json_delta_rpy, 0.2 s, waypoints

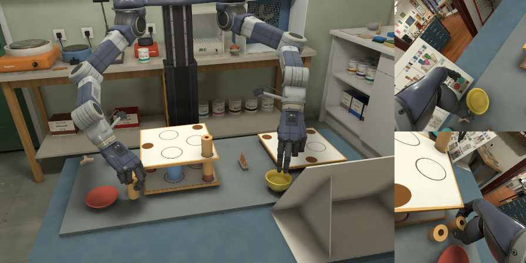R 643 -248 78, 1 0 -100, 64 76 0, 26, tips 15 26 124, 24 67 125, 6 68 125, -10 40 60, -21 40 54. L 698 199 138, 0 0 -100, -91 40 0, 95, tips 15 8 124, 23 -102 126, 7 -102 125, -10 -40 66, -22 -39 59. Base. Camera 1399 -163 649, -87 14 -48, 17 98 -3

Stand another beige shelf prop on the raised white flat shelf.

{"right": {"position": {"x": 0.0, "y": 0.2, "z": 25.1}, "grip": 0.12, "thumb": {"thumb_x": 0.2, "thumb_y": 11.0, "thumb_z": -2.8}, "index": {"index_x": -0.4, "index_y": -5.6, "index_z": -2.0}, "middle": {"middle_x": -0.2, "middle_y": -6.2, "middle_z": -1.9}, "ring": {"ring_x": 0.0, "ring_y": 1.0, "ring_z": -3.0}, "little": {"little_x": 0.0, "little_y": 1.0, "little_z": -2.0}}, "left": {"position": {"x": 0.0, "y": -0.1, "z": 0.1}, "grip": 0.98, "thumb": {"thumb_x": 0.0, "thumb_y": 0.0, "thumb_z": 0.2}, "index": {"index_x": 0.0, "index_y": 0.6, "index_z": -0.7}, "middle": {"middle_x": -0.1, "middle_y": 0.0, "middle_z": 0.2}, "ring": {"ring_x": 0.0, "ring_y": 0.1, "ring_z": -0.3}, "little": {"little_x": 0.4, "little_y": -0.2, "little_z": -0.3}}}
